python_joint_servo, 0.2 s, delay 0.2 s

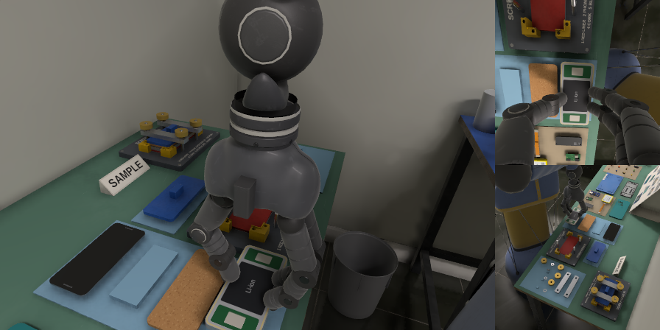R joints 112 -9 -96 131 -69 10 12, 329 199 863, 0 0 -100, -77 -63 0, 36, tips 0 -30 176, 15 28 178, -15 28 178. Torso joints 563. Camera 114 341 1157, 75 -44 -50, -49 -87 4
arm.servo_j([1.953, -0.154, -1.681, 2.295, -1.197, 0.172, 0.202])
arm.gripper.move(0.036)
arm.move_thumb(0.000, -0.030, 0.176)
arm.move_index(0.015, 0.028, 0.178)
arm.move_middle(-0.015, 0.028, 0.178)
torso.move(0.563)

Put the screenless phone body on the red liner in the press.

arm.servo_j([1.984, -0.015, -1.672, 2.291, -1.218, 0.242, 0.068])
arm.gripper.move(0.021)
arm.move_thumb(0.000, -0.013, 0.171)
arm.move_index(0.015, 0.015, 0.174)
arm.move_middle(-0.015, 0.014, 0.174)
